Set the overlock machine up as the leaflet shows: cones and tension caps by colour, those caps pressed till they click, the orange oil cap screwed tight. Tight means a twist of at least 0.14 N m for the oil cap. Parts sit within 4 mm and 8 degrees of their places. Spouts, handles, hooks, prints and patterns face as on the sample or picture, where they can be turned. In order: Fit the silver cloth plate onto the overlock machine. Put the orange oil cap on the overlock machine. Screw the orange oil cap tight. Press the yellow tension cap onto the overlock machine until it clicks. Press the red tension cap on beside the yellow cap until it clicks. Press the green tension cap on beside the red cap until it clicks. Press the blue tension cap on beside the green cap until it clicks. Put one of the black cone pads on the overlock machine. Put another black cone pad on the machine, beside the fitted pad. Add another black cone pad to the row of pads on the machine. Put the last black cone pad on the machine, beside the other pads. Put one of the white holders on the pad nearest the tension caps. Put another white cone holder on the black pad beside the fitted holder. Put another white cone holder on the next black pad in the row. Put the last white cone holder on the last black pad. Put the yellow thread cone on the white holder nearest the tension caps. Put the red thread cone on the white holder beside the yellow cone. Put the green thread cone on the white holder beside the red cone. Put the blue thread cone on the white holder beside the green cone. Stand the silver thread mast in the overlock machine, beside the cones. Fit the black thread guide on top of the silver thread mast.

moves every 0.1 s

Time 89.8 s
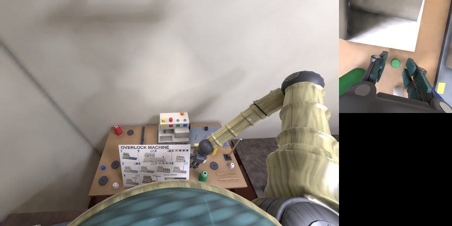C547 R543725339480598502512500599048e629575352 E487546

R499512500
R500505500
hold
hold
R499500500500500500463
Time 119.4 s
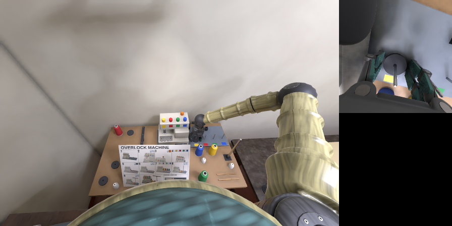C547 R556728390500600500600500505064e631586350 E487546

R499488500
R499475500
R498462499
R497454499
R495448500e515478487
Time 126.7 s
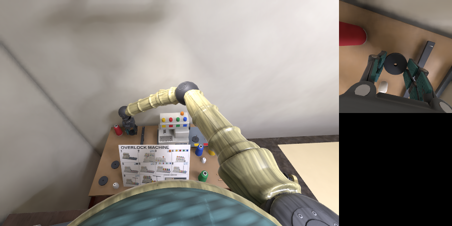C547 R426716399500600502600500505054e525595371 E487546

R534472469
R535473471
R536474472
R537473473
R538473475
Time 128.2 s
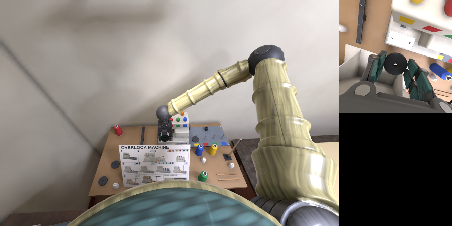C547 R497685366499600501600501505054e595557366 E487546

R552499500e550499480
R552499504e550498477
R552500508
R552500510
R550499513
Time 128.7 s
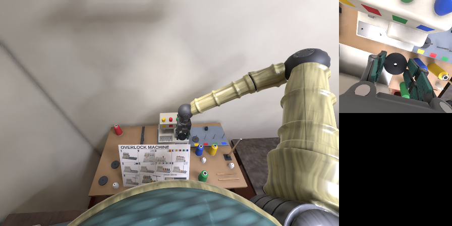C547 R526684369499600500600501505054e623556353 E487546

R549500515e539503473
R549503517e537506473
R548506519e532507475
R547511521e526508479
R543517522e520510484
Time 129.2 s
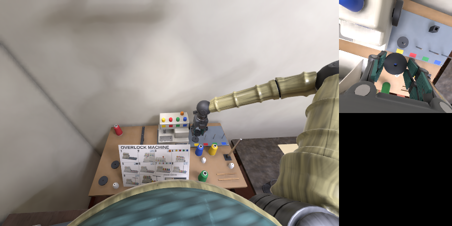C547 R553687379499600500600501505054e642559339 E487546

R539524521e513513490
R535529520e509515494
R531530519
R527529517
R517523511
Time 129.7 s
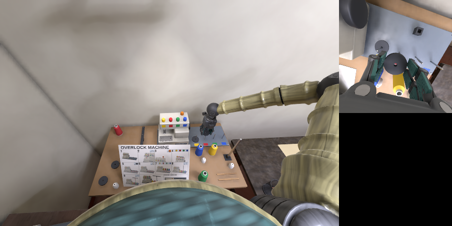C547 R572703390500600500600500505054e646567336 E487546

R508518505
R502511502
R500504501
R499500500
hold
hold
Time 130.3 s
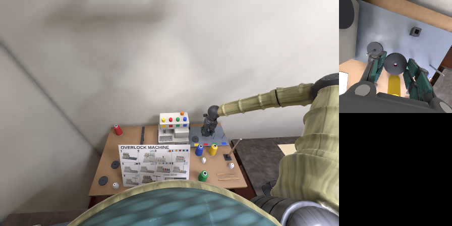C547 R575709391500600500600500505054e645569338 E487546

hold
hold
R498499499
hold
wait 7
R500503499
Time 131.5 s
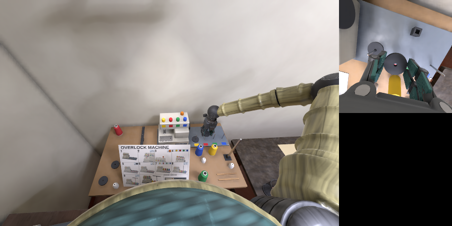C547 R574708391500600500600500505054e645569338 E487546

R500508499
R499513500
R499517500
R500522500
R500527500
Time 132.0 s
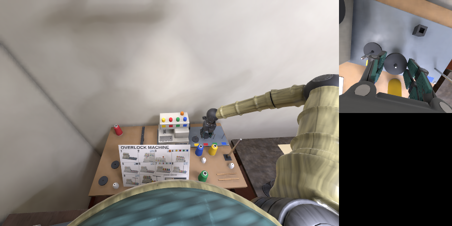C547 R575717391500600500600500505054e642572341 E487546

R499527500
R500524500
R500515499
R499507499500500500510
R499502499
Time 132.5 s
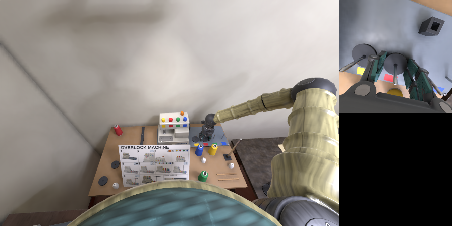C547 R574728391500600500600500505059e637578346 E487546

hold
hold
hold
hold
R500488500e507496494
R499475499
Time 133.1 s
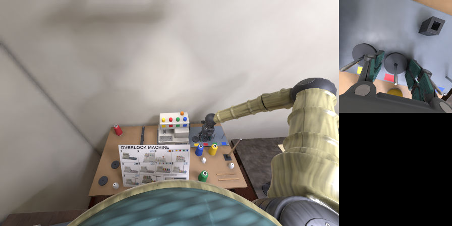C547 R575726391500600500600500505064e638577344 E487546

R494463498500498500500
R489456496500497500500
R485451496500497500500
R483449495499496500500
R482448494499496500500e508479489
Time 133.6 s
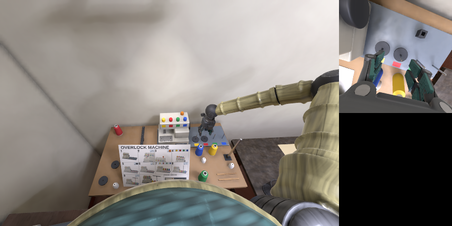C547 R569702389500600500599500510064e644565338 E487546

R482449494499496499503e508481489
R482449495499496499500e505480491
R481450494499496500500
R475453492499494500500
R468459490499492499503
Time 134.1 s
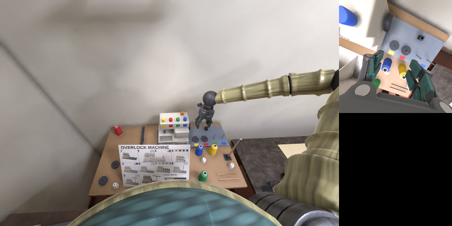C547 R558674386500600500598500519067e647554334 E487546

R458472488499491499500
R451484486499489500500
R448491484498488500500
R448492484499488500504
R448492484499488500500e461491526
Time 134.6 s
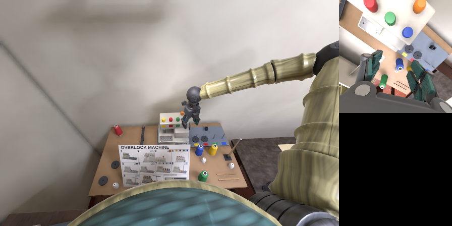C547 R533665378501600498592500539075e630545346 E487546

R448492484499488500500e459493525
R448493484499488500500e457493524
R448493484499488500505
R448492484499488500500
R448493484499488500500
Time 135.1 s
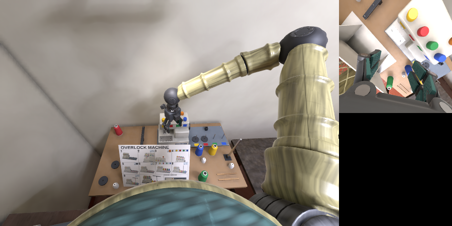C547 R504661369503600497581499559079e605541359 E487546

R448493484499488500500
R449494484499488500500
R449495484499488500500
R448497484499488500500
R448498484500488500500
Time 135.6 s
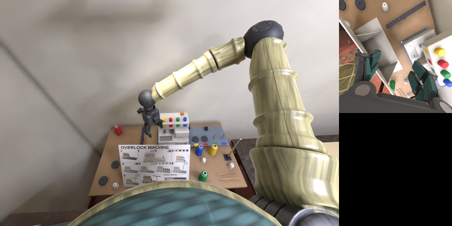C547 R476658360505600496565500576079e576539367 E487546

R448498484500488500500
R449499484499488500500
R449499484499488500500
R449499484500488499500
R448500484500488499500
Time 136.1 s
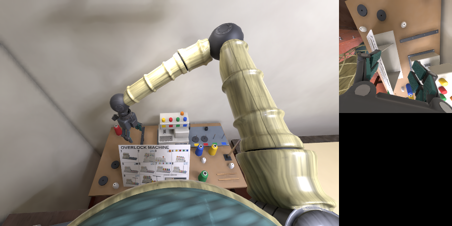C547 R447657352508600497546500589079e547541369 E487546

R448501484500488500500
R449504484500488500500
R452512485500489500500
R456523487500490500500
R464535489500492500500
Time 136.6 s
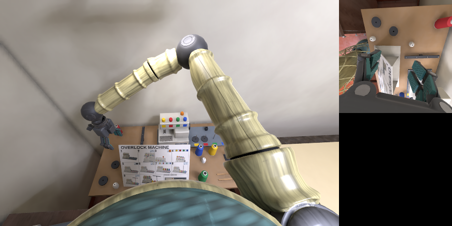C547 R420663343510599498525500597079e519550367 E487546

R473544492500494500500
R478549494500495501500
R481550495500495501500
R485551495500496501500
R488553496501497500500e478534493
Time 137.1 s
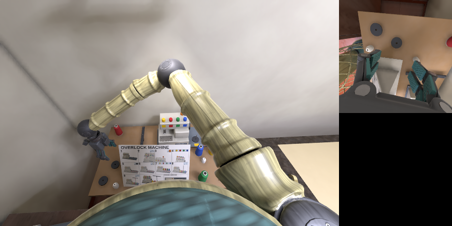C547 R408689339510599498515501599079e503570364 E487546

R492554498501498500500e479533492
R494554499
R496550500501499501500
R498546500
R499537500
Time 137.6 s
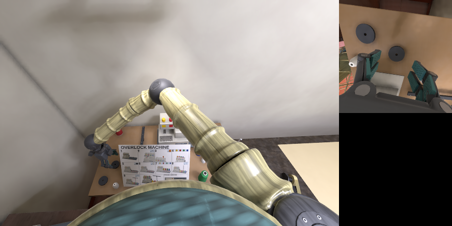C547 R404716338511599499512500599079e493589359 E487546

R500526501
R501514501
R501507500
hold
R500500500
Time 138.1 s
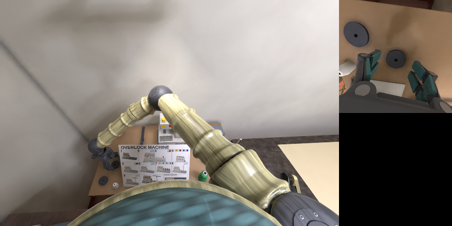C547 R404724338510599499512500599080e492595358 E487546

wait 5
R501500500
hold
hold
R500500500
hold
R500501500
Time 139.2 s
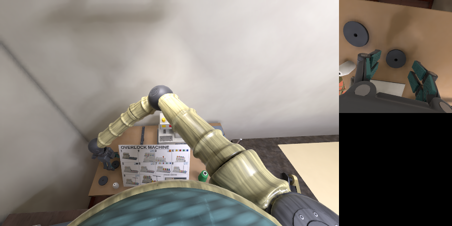C547 R404724338510599499512500599079e493595358 E487546

R500505501
R499509501
R499511500
R500511499
R500508499
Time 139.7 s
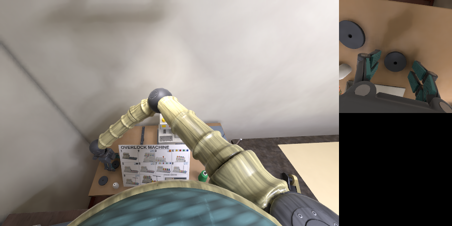C547 R404729339510599499512500599079e492598357 E487546

R500504500
hold
hold
R500499500499499500465
hold
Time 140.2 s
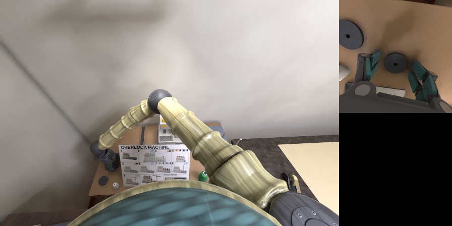C547 R404730339510599499512500599079e492599357 E487546

R500500500500500500500
hold
hold
hold
R500499500
R500490500
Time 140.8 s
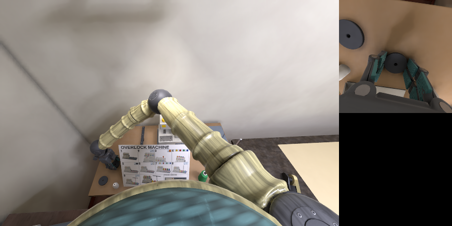C547 R404730339510599499512500599054e492599357 E487546

R500479500
R502466501
R504457500500501500500
R505449501
R505447501499501499500
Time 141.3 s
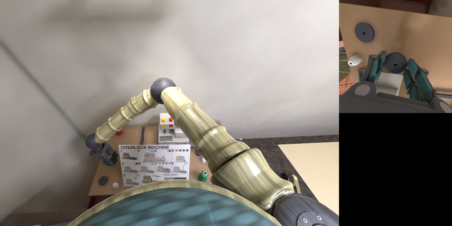C547 R405710339510600499513499599054e496585361 E487546

R505445501499501499500e513460506
R507445502500502499500
R510446502500502499500
R512446503499503500500
R514447504499503500500
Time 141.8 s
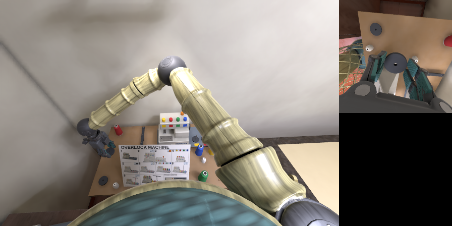C547 R410681340510600499516500599054e506563364 E487546

R516448505499503499500
R519451506500504499500
R525456507500506499500e530467502
R537470510499508500500e538473504
R548486514499510500500
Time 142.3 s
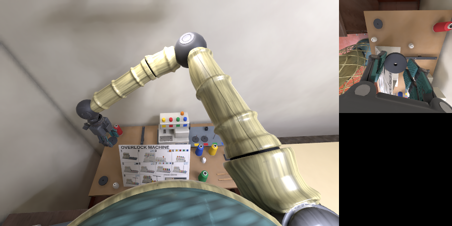C547 R423657344510600498526500597054e523546367 E487546

R553496516499511499500
R553499515500511499500
R552500515500511499500
R552500515500511499500
R553500515500511500500
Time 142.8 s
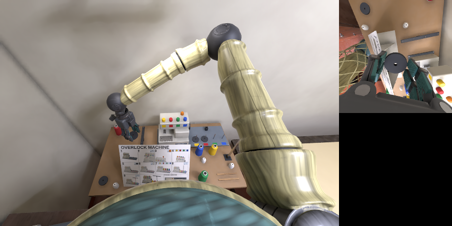C547 R452655352509599496545500589054e551541369 E487546

R554501515500511500500
R553501515499511499500
R552501515500511499500
R551503515500511499500
R551505514500511499500
